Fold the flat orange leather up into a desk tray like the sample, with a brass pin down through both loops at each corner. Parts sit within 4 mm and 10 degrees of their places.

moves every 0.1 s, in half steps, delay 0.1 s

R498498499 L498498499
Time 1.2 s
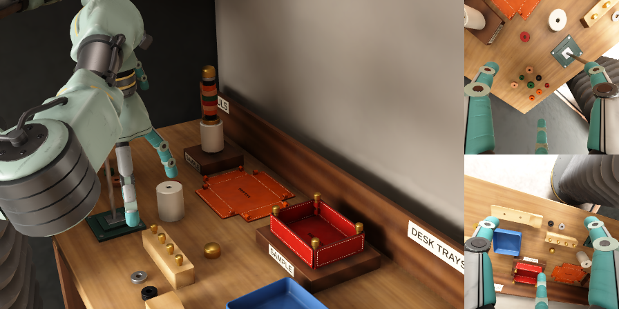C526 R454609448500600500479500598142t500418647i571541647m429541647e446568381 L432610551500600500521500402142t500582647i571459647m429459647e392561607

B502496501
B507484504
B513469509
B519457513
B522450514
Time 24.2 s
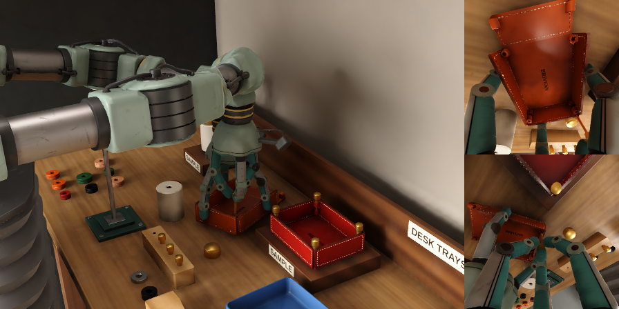C526 R494648510495600498425495434009t500487646i511506646m490505646e468579447 L492663529501599489595495468129t500576648i558465650m436464649e426598563

R497510498 Lt498478504m520524503
R497508498 Lt498477504i490515502
R497508498 Lt498476504
Lt498476504i491516502
R500502497 Lt498476504
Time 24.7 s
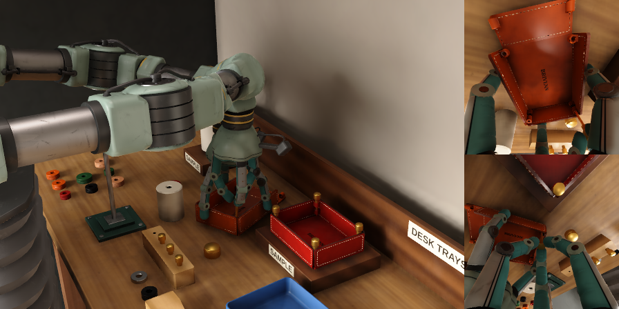C526 R494650510495600499425496435009t500487646i511506646m490506646e468580447 L492663529501599489595495468129t500575648i558465650m436464649e426598563

Lt498476504
Lt498476504i491516502
Lt498476504i492516502
R497498498 Lt498476504i492517502m520523503
R497504498502500501500i487493493 Lt498476504
R497510498 Lt498475504
R498516496 Lt498475504m519522503
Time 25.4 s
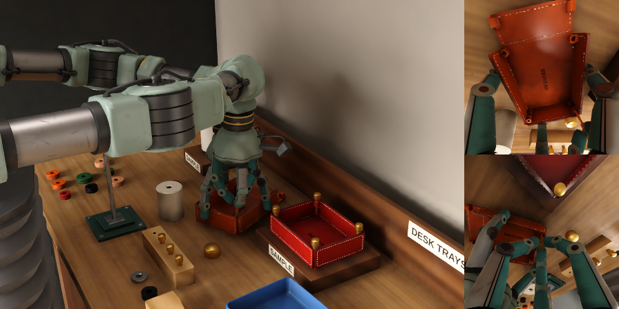C526 R494650510495600499425496434009t500487646i511506646m490506646e468581447 L492663529501599489595495468128t500575648i559466650m436464649e426598563

R497518495 Lt497475504i491517502
R495520496 Lt497475504
R495520496 Lt497475504i492518502
R497518498 Lt497475504m519521503
R497516498 Lt497475504
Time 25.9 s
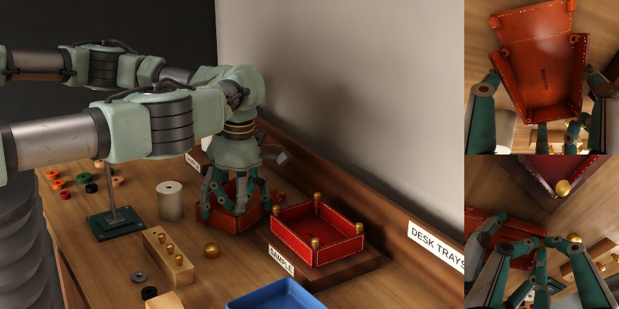C526 R494655509495600499425495435009t500487646i511506646m490506646e467584447 L492663529501599489595495469128t500575648i560466650m436465649e426598563

R497512498 Lt497475504
Lt497476504i491518502
L497502500t497476504m518520503
Lt497475504i491519502
Lt497475504
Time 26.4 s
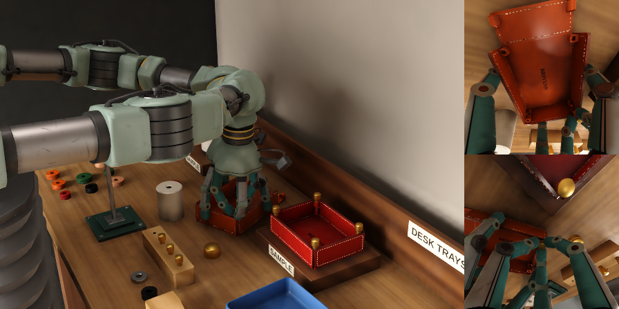C526 R494657509495600499425496435008t500487646i511506646m490506646e467585447 L492663529500599489595496469128t500575648i561466650m437465649e426598563

Rt500508496i490494494m510494494 Lt497479504i493517502m515517503
Rt500503499i497498498m503498498 Lt497483504i497515501m511513503
Rt500499500i501500500m499500500 Lt497486503i498513501m508510502
Rt500497500i502501500m498501500 Lt498488503i500510501m506509502
Rt500496500i503501500m497501500 Lt498489503i500509501m505507502
Rt500495501i503502500m497502500 Lt498490503i500508501m504506502
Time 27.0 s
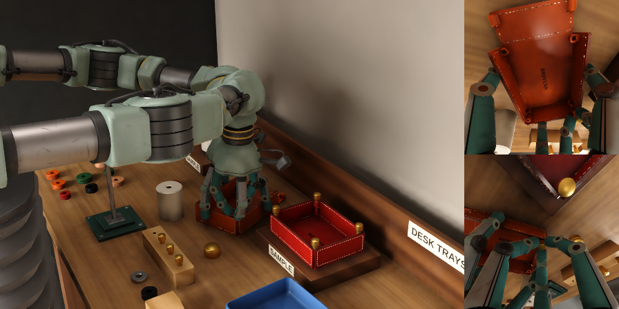C526 R494657510495600499425496435012t500487645i513507647m488507647e467585447 L492663529500599488595496469130t500576648i562466650m437465649e426598563

Rt500491501i505503500m494503500 Lt498490503i500507501
R498500496t500490502m493504500 Lt498489503m504505501
Rt500489502m494504500 Lt498489503i500507500m503504501
Rt500490503m498501500 Lt498489503
R498498496t500491503 Lt498489503m503503501
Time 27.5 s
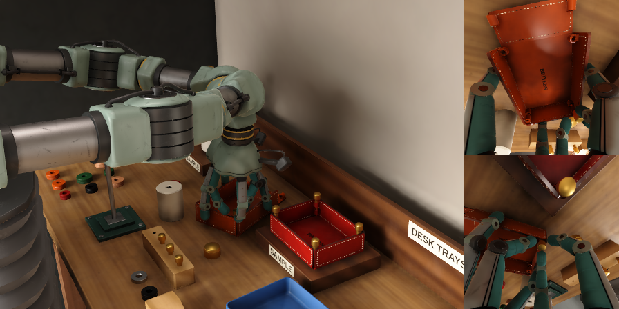C526 R494657510495600499425496434026t500480645i518510647m481511646e467585447 L492663529501599487595495469132t500576648i563466649m436465649e426598563

R498488496t500492503m501499500 Lt498490503i499506501
R497476495m501499500 Lt498490503
R483462489500504500500t500495502 Lt499486502i493509501m508505501
R463454478501508498500t500504500 Lt499489502i493507502m506504501
R436456464501512498500t500506499e535480433 Lt500497501i498503501m501501501
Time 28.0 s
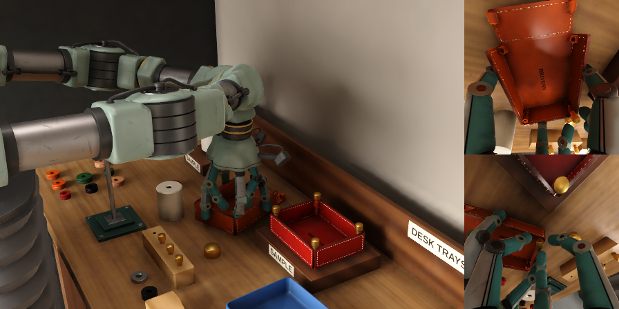C526 R492652509495600499423496436030t500473648i518510647m482510646e470581443 L492663529501599487595495468129t500573649i565465649m438465649e426599563

R417462454501516496500t500507499e535488431 Lt500503500i501500500m498500500
R400468446500520497500 L496500499t500504500i502499500m497499500
R394466443498522496500 Lt500504500i503499499m496498499
R391468444500522497500 L494500501t500504500i504498499m495497499
R397470446500522497500 L494498501503500500500t500511495i509494495m491494496
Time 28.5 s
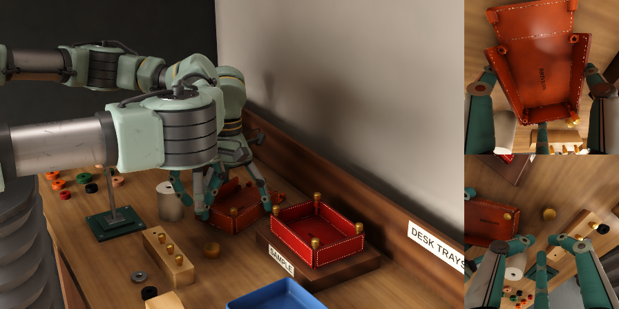C526 R472645498499600500415499447025t500480647i518510647m482510646e476578428 L491664529501599487595495468140t500580648i568464648m433464649e425599563

R415484455500518497500 L493498502t500513493i509493495m491494495
R435500466498514499500 Lt500513492i506494496m493494495
R461514479 L496496502502500501500t500503497
R480520489 Lt500498500i501498499m498497498
R494516495 L494498501503500500500t500496502
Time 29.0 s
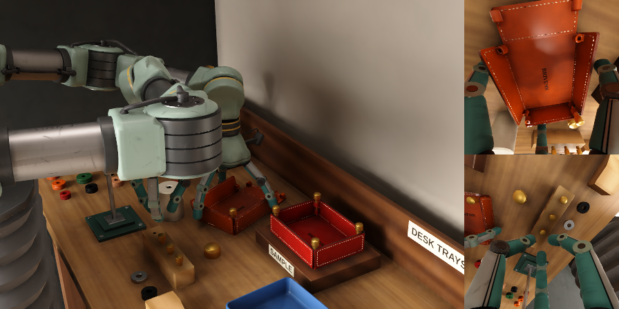C526 R459645491500600500410500456025t500480647i518510647m482510646e477579424 L491664530501599488595496468142t500591641i576457643m424456643e425598564

L494498498503500500500
L493498499m499500500
L494496501
L496484499503500500500
L497470498504500501500
